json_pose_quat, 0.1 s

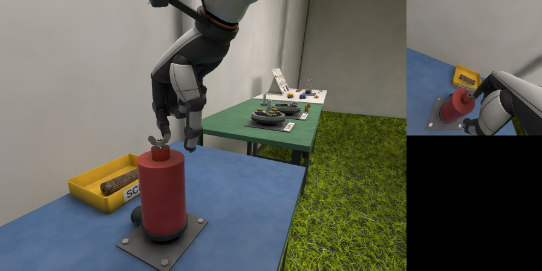R 613 -25 251, 1 0 -100, 90 -44 1, 40, tips 21 25 176, 21 111 178, 9 62 105, -14 57 92, -30 55 85. Camera 393 319 383, 41 -86 -31, -90 -43 0
{"arm": {"position": [0.613, -0.025, 0.251], "rotation": [0.004, 0.848, 0.530, 0.004], "gripper": 0.040, "thumb": [0.021, 0.025, 0.176], "index": [0.021, 0.111, 0.178], "middle": [0.009, 0.062, 0.105], "ring": [-0.014, 0.057, 0.092], "little": [-0.030, 0.055, 0.085]}}

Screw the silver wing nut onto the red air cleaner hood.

{"arm": {"position": [0.604, -0.014, 0.251], "rotation": [0.000, 0.871, 0.491, 0.002], "gripper": 0.036, "thumb": [0.021, 0.026, 0.176], "index": [0.021, 0.104, 0.178], "middle": [0.009, 0.062, 0.106], "ring": [-0.014, 0.058, 0.094], "little": [-0.030, 0.056, 0.084]}}
